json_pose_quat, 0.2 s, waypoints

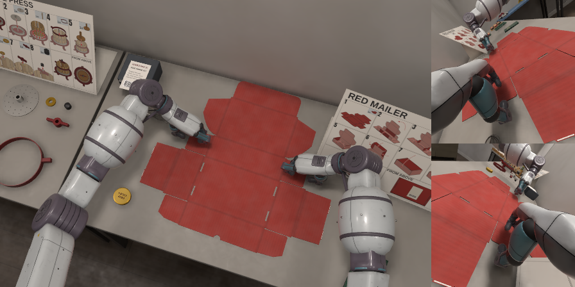R 828 -188 811, 0 13 -99, -1 99 13, 27, tips 24 25 133, 25 91 135, 8 54 93. L 831 193 816, 0 -12 -99, -1 99 -12, 27, tips 24 -25 133, 25 -91 135, 8 -54 93. Base. Camera 325 -127 2194, 35 16 -92, 35 -94 -3
{"right": {"position": [0.828, -0.188, 0.811], "rotation": [0.002, 0.003, -0.998, -0.065], "gripper": 0.027, "thumb": [0.024, 0.025, 0.133], "index": [0.025, 0.091, 0.135], "middle": [0.008, 0.054, 0.093]}, "left": {"position": [0.831, 0.193, 0.816], "rotation": [0.001, -0.005, 0.998, -0.062], "gripper": 0.027, "thumb": [0.024, -0.025, 0.133], "index": [0.025, -0.091, 0.135], "middle": [0.008, -0.054, 0.093]}, "base": [0.000, 0.000, 0.000]}

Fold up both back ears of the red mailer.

{"right": {"position": [0.829, -0.188, 0.806], "index": [0.025, 0.090, 0.135]}, "left": {"position": [0.831, 0.192, 0.810], "index": [0.025, -0.090, 0.135], "middle": [0.009, -0.055, 0.093]}}
